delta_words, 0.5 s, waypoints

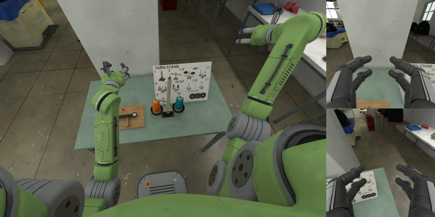R 393 308 573, 8 53 85, 100 -1 -9, 71, tips 19 -43 146, 18 44 146, -18 44 147, -18 -44 147. L -223 413 487, -12 24 96, 99 0 13, 41, tips 18 28 147, 18 -29 147, -18 -28 147, -18 28 147. Base. Camera 838, 0 85 53, 100 0 0

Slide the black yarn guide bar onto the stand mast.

R right 2 near 1 tipaway 0 open 1t500500500i500500500m500500500r500500500 L left 22 down 89 near 14 tipnear 23 cw 25 tipleft 2 open 1t500501500i500500500m500499500r500501500
